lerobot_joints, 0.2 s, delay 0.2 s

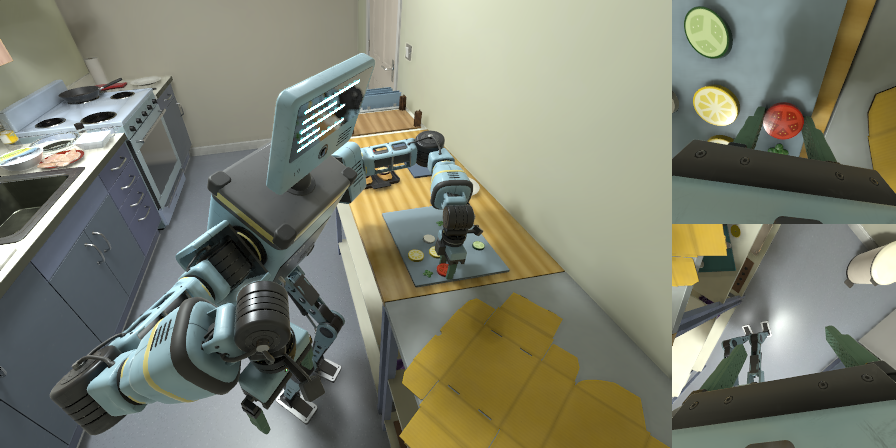R joints 156 77 -95 113 112 -115 41, 378 -411 256, 0 0 -100, 0 -100 0, 110. L joints -52 134 72 107 94 -78 96, 492 223 24, -1 -1 -100, 59 -80 0, 51. Torso joints 390. Base. Camera 613 -578 823, -43 65 -62, 86 52 -6
{"right_j1.pos": 155.7, "right_j2.pos": 76.6, "right_j3.pos": -95.0, "right_j4.pos": 112.9, "right_j5.pos": 111.6, "right_j6.pos": -115.1, "right_j7.pos": 40.8, "right_grip.pos": 100, "left_j1.pos": -52.0, "left_j2.pos": 134.3, "left_j3.pos": 72.2, "left_j4.pos": 107.3, "left_j5.pos": 93.9, "left_j6.pos": -77.7, "left_j7.pos": 96.5, "left_grip.pos": 47, "t1.pos": 389.7, "forward.pos": 0.0, "left.pos": 0.0, "turn_left.pos": 0.0}

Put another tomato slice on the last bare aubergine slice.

{"right_j1.pos": 155.8, "right_j2.pos": 76.6, "right_j3.pos": -95.0, "right_j4.pos": 112.9, "right_j5.pos": 111.6, "right_j6.pos": -115.2, "right_j7.pos": 40.8, "right_grip.pos": 100, "left_j1.pos": -50.6, "left_j2.pos": 133.9, "left_j3.pos": 72.5, "left_j4.pos": 107.6, "left_j5.pos": 95.1, "left_j6.pos": -78.6, "left_j7.pos": 96.2, "left_grip.pos": 46, "t1.pos": 389.8, "forward.pos": 0.0, "left.pos": 0.0, "turn_left.pos": 0.0}
